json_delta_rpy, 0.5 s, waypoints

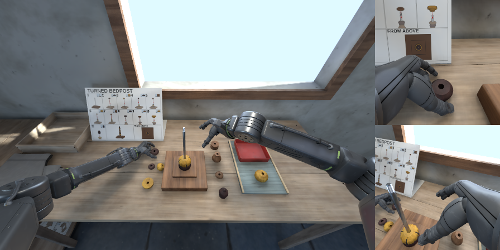R 532 -61 1020, 1 58 -82, 100 -2 0, 81, tips 13 -9 103, 20 85 106, 5 88 105, -9 34 55, -18 32 51. L 631 182 794, 20 -62 -76, -96 -27 -3, 43, tips 13 -1 104, 13 -77 106, 5 -36 62, -8 -34 55, -18 -32 50. Base. Head 0 42. Camera 138 0 1433, 74 0 -67, 0 -100 0

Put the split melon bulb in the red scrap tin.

{"right": {"position": {"x": -8.5, "y": 34.6, "z": -116.2}, "rotation": {"roll": -0.4, "pitch": 0.1, "yaw": 3.0}, "thumb": {"thumb_x": -0.1, "thumb_y": 0.3, "thumb_z": 0.1}, "index": {"index_x": -0.5, "index_y": 2.6, "index_z": -1.2}, "middle": {"middle_x": 0.0, "middle_y": -0.4, "middle_z": -0.1}, "ring": {"ring_x": -0.2, "ring_y": -0.1, "ring_z": 0.1}, "little": {"little_x": 0.7, "little_y": 0.1, "little_z": -0.4}}, "left": {"position": {"x": -0.1, "y": -0.2, "z": -0.1}, "grip": 0.54, "thumb": {"thumb_x": 0.0, "thumb_y": -0.2, "thumb_z": -0.1}, "index": {"index_x": 0.1, "index_y": 0.4, "index_z": -0.1}, "middle": {"middle_x": 0.0, "middle_y": -0.1, "middle_z": -0.5}, "ring": {"ring_x": 0.0, "ring_y": -0.1, "ring_z": -0.6}, "little": {"little_x": 0.2, "little_y": 0.0, "little_z": 0.1}}, "base": {"forward": -0.2, "left": 0.2, "turn_left": 0.0}, "head": {"pan": -0.2, "tilt": 0.0}}
